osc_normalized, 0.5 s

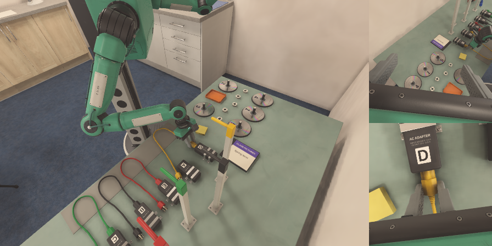R 332 -446 17, 24 -19 -95, -63 -77 0, 23. L 624 -18 538, 3 -83 -56, -98 8 -18, 110. Camera 350 -961 741, -6 67 -74, 100 1 -7

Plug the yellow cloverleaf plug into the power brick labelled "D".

[0.067, -0.055, 0.004, -0.005, -0.008, -0.007, 1.00, -0.002, 0.003, 0.001, 0.000, 0.000, 0.000, -1.00]
